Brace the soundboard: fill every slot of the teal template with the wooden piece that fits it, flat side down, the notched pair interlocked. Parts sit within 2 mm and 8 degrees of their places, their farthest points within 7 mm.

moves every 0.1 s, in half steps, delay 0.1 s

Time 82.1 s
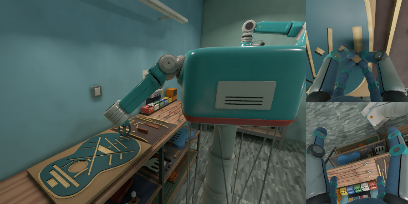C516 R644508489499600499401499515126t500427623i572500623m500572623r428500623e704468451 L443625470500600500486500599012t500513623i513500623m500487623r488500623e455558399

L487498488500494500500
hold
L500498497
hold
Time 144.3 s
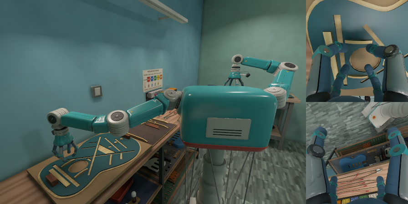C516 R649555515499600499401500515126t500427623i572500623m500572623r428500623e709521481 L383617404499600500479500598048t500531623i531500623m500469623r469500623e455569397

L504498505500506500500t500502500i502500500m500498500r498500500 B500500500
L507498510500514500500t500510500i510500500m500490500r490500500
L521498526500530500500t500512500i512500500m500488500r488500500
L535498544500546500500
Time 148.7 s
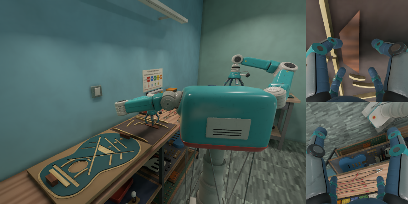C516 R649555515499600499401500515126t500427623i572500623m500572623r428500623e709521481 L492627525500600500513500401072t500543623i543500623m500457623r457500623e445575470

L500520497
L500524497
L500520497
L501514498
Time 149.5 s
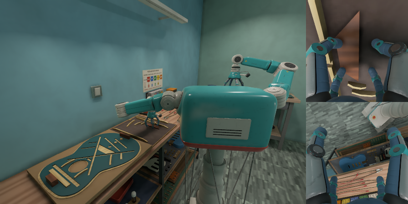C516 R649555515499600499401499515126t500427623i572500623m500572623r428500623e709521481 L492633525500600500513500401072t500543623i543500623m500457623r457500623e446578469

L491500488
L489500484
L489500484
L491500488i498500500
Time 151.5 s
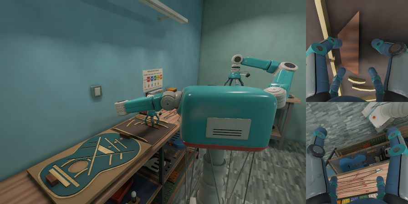C516 R649555515499600499401500515126t500427623i572500623m500572623r428500623e709521481 L492629525500600500513500401073t500543623i543500623m500457623r457500623e445575470

L500486497
hold
hold
hold
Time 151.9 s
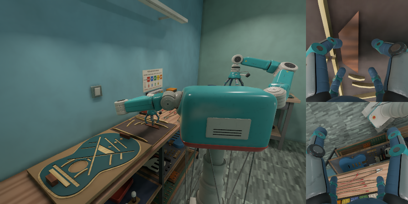C516 R649555515499600499401499515126t500427623i572500623m500572623r428500623e709521481 L492627525500600500513500401073t500543623i543500623m500457623r457500623e445574470

hold
L505508504502500497500
L507520508504500495500
L508526509505500496500e505526496
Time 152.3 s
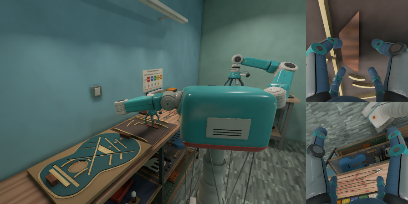C516 R649555515499600499401499515126t500427623i572500623m500572623r428500623e709521481 L492627525501600501513501401073t500543623i543500623m500457623r457500623e445574470

L508524509505500496500e505524496
L505518504e504518495
L500510500501500498500
L500504500
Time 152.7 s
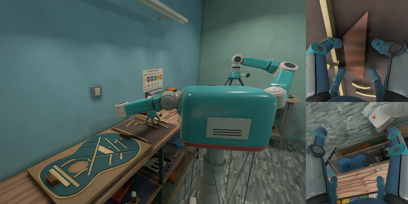C516 R649555515499600499401499515126t500427623i572500623m500572623r428500623e709520481 L494633527503600504513503401073t500543623i543500623m500457623r457500623e446579469

L498502499
L496500495
L494498491
L492498487
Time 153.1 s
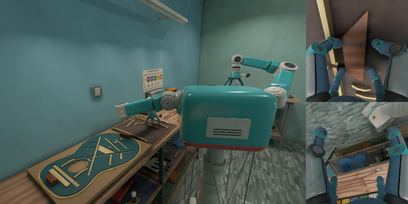C516 R649555515499600499401500515126t500427623i572500623m500572623r428500623e709520481 L494634527504600504513503401073t500543623i543500623m500457623r457500623e446579468

L491498486
L491498488
L494496491
L496498495
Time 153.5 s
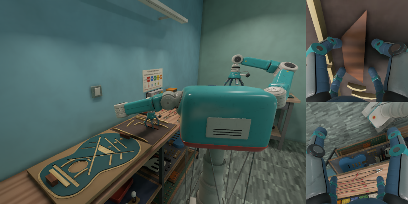C516 R649555515499600499401500515126t500427623i572500623m500572623r428500623e709520481 L492634525504600504513504401073t500543623i543500623m500457623r457500623e445577466

hold
L500498500
hold
hold
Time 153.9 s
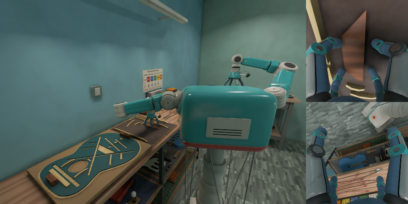C516 R649555515499600499401499515126t500427623i572500623m500572623r428500623e709520481 L491634524504600504513503401073t500543623i543500623m500457623r457500623e445577465

L505502504495500504500
L508506509492498507500t500496500i496500500m500504500r504500500
L507504508i495500500m500505500r505500500
L503500502499500502500t500495499i492500499m500508499r508500499
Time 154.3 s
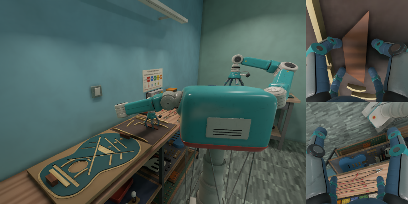C516 R649555515499600499401499515126t500427623i572500623m500572623r428500623e709520481 L492635525501600501514501401072t500543623i543500623m500457623r457500623e446579468

Lt500495499i492500499m500508499r509500499
Lt500500501i500500501m500499500r502500500
Lt500501501i503500501
Lt500498500i496500500m500504500r505500500
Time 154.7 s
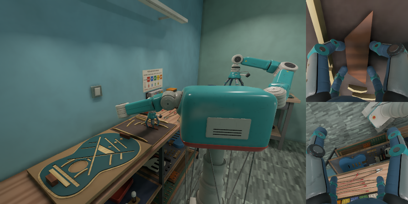C516 R649555515499600499401500515126t500427623i572500623m500572623r428500623e709520481 L493635525500600500514500401061t500538623i537500623m500464622r462500623e446579469

Lt500495499i492500499m500508499r508500499
hold
Lt500495499m500507499r508500499
hold
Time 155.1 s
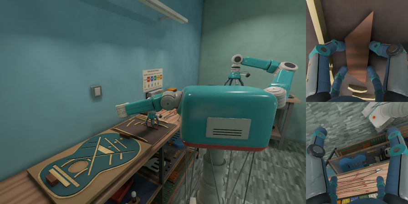C516 R649555515499600499401500515126t500427623i572500623m500572623r428500623e709520481 L493635525500600500514500401059t500537623i535500623m500465623r463500623e446579469

hold
L501494498
L500486497
L497466498500494500500
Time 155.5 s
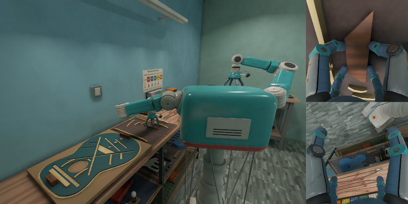C516 R649555515499600499401500515126t500427623i572500623m500572623r428500623e709520481 L493635525500600500514500401059t500537623i535500623m500465623r464500623e446579469

L493450492500484500500
L482440481500468500500
L467442468498452499500e480454460
L455458456498444499500e480456443
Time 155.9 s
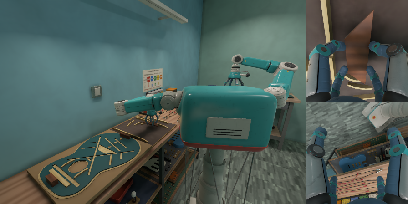C516 R649555516499600499401500515126t500427623i572500623m500572623r428500623e709520481 L491626524500600500526500404059t500537623i535500623m500465623r464500623e444573468

L448478449500442500500e484470428
L445490444499442502500e486490415
L444496441500442500500e496512412
L446498442500442500500e502524411
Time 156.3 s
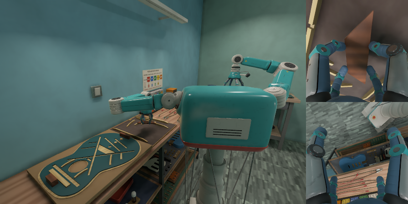C516 R649555515499600499401499515126t500427623i572500623m500572623r428500623e709521481 L480620513501600500564499424059t500537623i535500623m500465623r464500623e440566452

L444498441499440502500e508528413
L446498442499442502500
L446498442500442500500
L447498440500442500500
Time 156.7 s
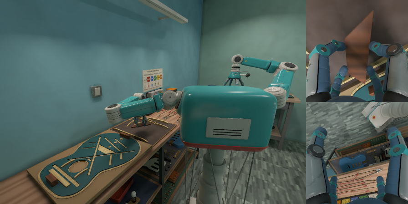C516 R649555515499600499401500515126t500427623i572500623m500572623r428500623e709520481 L468620501501600500591499459059t500537623i535500623m500465623r464500623e442572433

L448498439497442500500
L450498440497442500500
L448498439500440500500
L450498440500442500500
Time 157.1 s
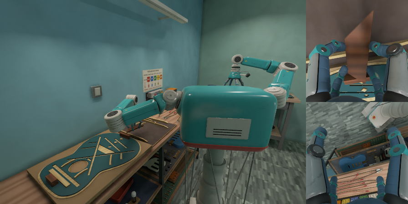C516 R649555515499600499401500515126t500427623i572500623m500572623r428500623e709520481 L457620488502600500600498502059t500537623i535500623m500465623r464500623e447576416

L451498438500442500500
L451500438499442502500
L452500437499442502500
L452498437500442500500
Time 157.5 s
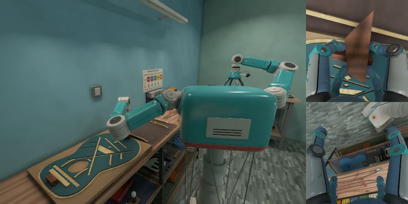C516 R649555515499600499401500515126t500427623i572500623m500572623r428500623e709520481 L446620474501600501589498545059t500537623i535500623m500465623r464500623e454578403

L452498437500442500500
L454498435500442500500
L455498436500442500500
L454498435500440500500
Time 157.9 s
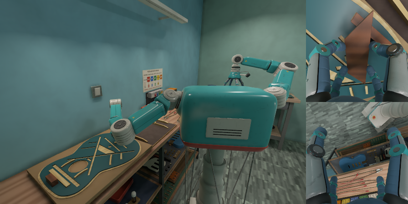C516 R649555515499600499401500515126t500427623i572500623m500572623r428500623e709520481 L436620460501600501562498579059t500537623i535500623m500465623r464500623e462579393

L455498434497442500500e525508476
L456500435498442499500
L458504439500442500500
L464512445499442502500
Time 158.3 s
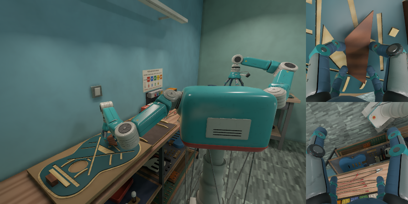C516 R649555515499600499401500515126t500427623i572500623m500572623r428500623e709521481 L426620446501600501521498598059t500537623i535500623m500465623r464500623e467580388

L474520455499448502500
L485518474500464500500
L492512487500480500500
L497504498499492502500
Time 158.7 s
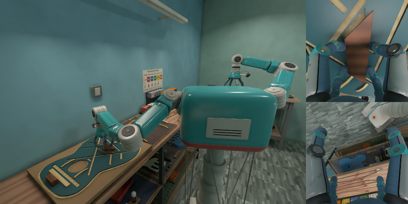C516 R649555515499600499401499515126t500427623i572500623m500572623r428500623e709521481 L420624436501600501484499599059t500537623i535500623m500465623r464500623e471582386

L500500500499496502500
L500498500
hold
hold
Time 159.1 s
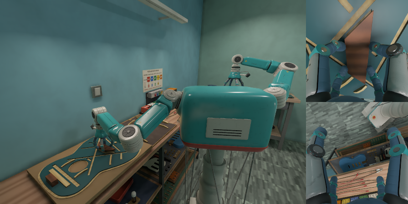C516 R649555515499600499401500515126t500427623i572500623m500572623r428500623e709521481 L419625436500600501479499598059t500537623i535500623m500465623r464500623e471582386

L500504500501502496500
L500510500500502493500
L499512502500500493500
L499510502
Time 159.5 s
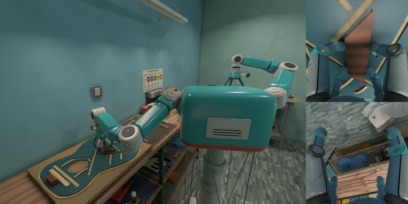C516 R649555515499600499401499515126t500427623i572500623m500572623r428500623e709521481 L419626436503600501480499598059t500537623i535500623m500465623r464500623e470583386

L500506500
hold
hold
hold
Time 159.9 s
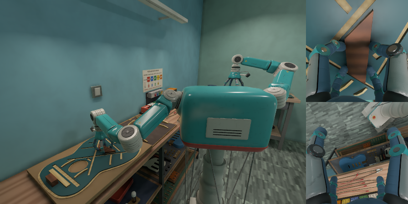C516 R649555515499600499401499515126t500427623i572500623m500572623r428500623e709521481 L419628436504600501480500598059t500537623i535500623m500465623r464500623e470583387

L497498500
Li494501499r507501499
Li494501499r507501499
Li494501499r507501499
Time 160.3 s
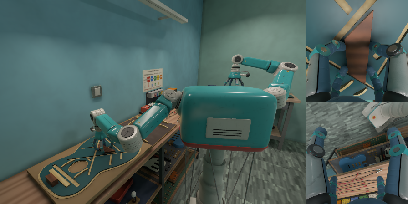C516 R649555515499600499401500515126t500427623i572500623m500572623r428500623e709521481 L419628436504600501480500598059t500537623i535500623m500465623r464500623e470583387

Li494501499r507501499
Lt500497500i496501499m500505499r505501499
L503498500t500499500i499500500m500502500r502500500
Lt500501500i501500500m500499500r499500500
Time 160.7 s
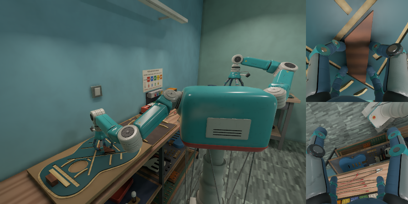C516 R649555515499600499401500515126t500427623i572500623m500572623r428500623e709521481 L419628436504600501480500598059t500537623i535500623m500465623r464500623e470583387

Lt500502500i502500500m500498500r498500500
L498498499t500503500i503500500m500497500r497500500
Lt500504500i505500500m500496500r496500500
Lt500505500i507500500m500494500r495500500
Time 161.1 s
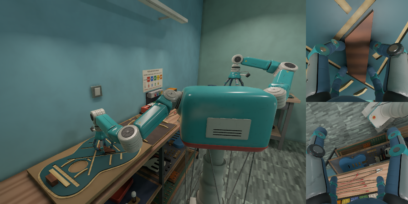C516 R649555515499600499401499515126t500427623i572500623m500572623r428500623e709521481 L419628436504600501480500598064t500539623i537500623m500462623r462500623e470583387

Lt500503500i507500500
Li506500500m500497500
Li505500500
Li503500500
L500496500
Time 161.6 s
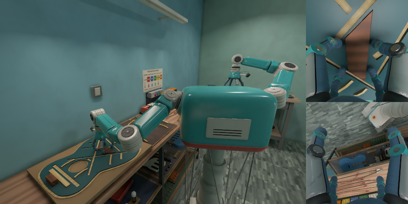C516 R649555515499600499401500515126t500427623i572500623m500572623r428500623e709521481 L419628436504600501480500598072t500543623i545500623m500458623r457500623e470583387

L500492500i498500500
L500486500
L501484498
L501488498i498500500
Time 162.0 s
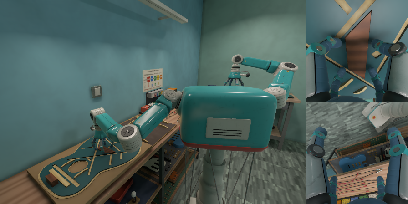C516 R649555515499600499401500515126t500427623i572500623m500572623r428500623e709521481 L419626436504600501480500598072t500543623i544500623m500458623r457500623e470583387

L500494500
Le502510504
hold
hold
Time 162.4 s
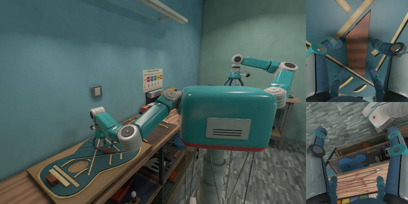C516 R649555515499600499401499515126t500427623i572500623m500572623r428500623e709521481 L419625436504600501480499598072t500543623i543500623m500458623r457500623e470583387

hold
L502490504500498500500t500496500i496500500m500504500r504500500
L507484510500492500500t500488500i488500500m500512500r512500500
L516474529500484500500t500488500i488500500r512500500
L526470549500478503500t500488500i488500500m500512500r512500500
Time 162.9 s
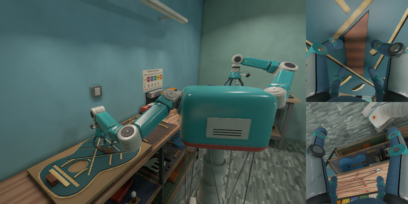C516 R649555515499600499401500515126t500427623i572500623m500572623r428500623e709520481 L420624437504600501477500597065t500539623i540500623m500461623r460500624e469583388

L536478569499474502500t500488500i488500500m500512500r513500500
L543490582500472500500t500489500i488500500m500512500r512500500
L546496589500472500500t500496499i495500499m500505499r506500498e468510539
L546498589500472500500t500497500i497500500m500503500r504500500e464498541
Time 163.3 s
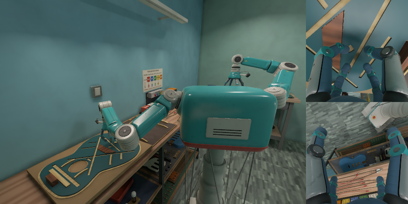C516 R649555515499600499401500515126t500427623i572500623m500572623r428500623e709520481 L427620452503600502460499591036t500524623i526500623m500475623r475500624e465585393

L547496590500472500500t500498499i497500499m500503499r504500499e459488544
L549496592500472500500t500494499i493500498m500507498r508500498e454482551
L547498590500472500500t500499500i499500500m500501500r501500500e456486559
L546498589500472500500t500497499i495500498m500505498r505500498e455480566
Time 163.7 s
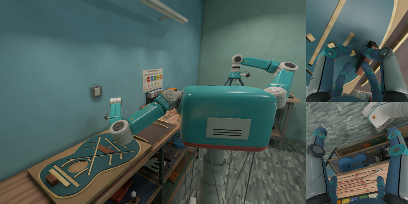C516 R649555515499600499401499515126t500427623i572500623m500572623r428500623e709521481 L437620471502600502442500581027t500520623i521500622m500479622r481500623e456583403

L547498590500472500500t500501501i501500501m500499501r498500501e456476575
L547498590500472500500t500501501r498500501e457466578
L547498590500472500500e462470587
L546498589500470500500e472484591
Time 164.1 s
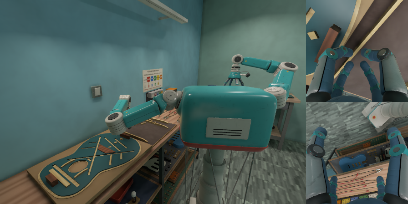C516 R649555515499600499401499515126t500427623i572500623m500572623r428500623e709520481 L448620492501600502426500568025t500519623i519500622m500481622r482500622e446577419

L547500590500470500500
L547504590500472500500
L547508590500472500500
L546510589500472500500
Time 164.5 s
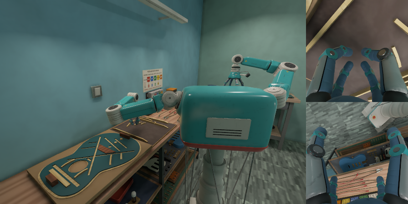C516 R649555515499600499401499515126t500427623i572500623m500572623r428500623e709521481 L458620511501600501414500550026t500520623i520500623m500480623r480500623e441573441

L547512588500472500500e511512598
L546512585501472498500e520528593
L539510574501474498500
L531506558500476500500
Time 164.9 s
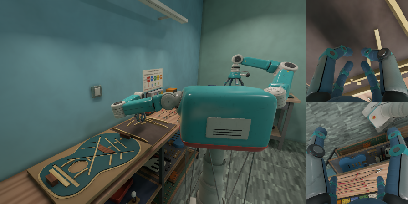C516 R649555515499600499401499515126t500427623i572500623m500572623r428500623e709520481 L468624531501600500405500531026t500520623i520500623m500480623r480500623e443575462

L519502534502482501500
L511500516502490501500
hold
L500498500
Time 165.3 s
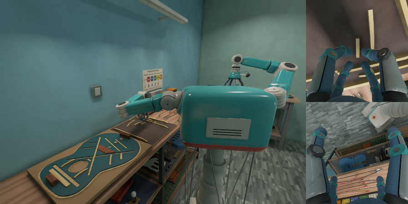C516 R649555515499600499401499515126t500427623i572500623m500572623r428500623e709520481 L473625540500600500402500518026t500520623i520500623m500480623r480500623e447579472

hold
hold
hold
hold
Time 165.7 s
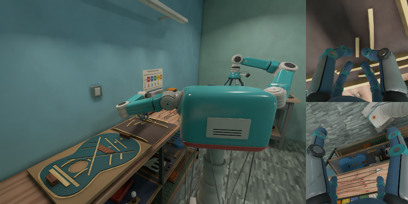C516 R649555515499600499401500515126t500427623i572500623m500572623r428500623e709520481 L473625540500600500402500517026t500520623i520500623m500480623r480500623e447579472

hold
hold
L500496497500498500500
hold
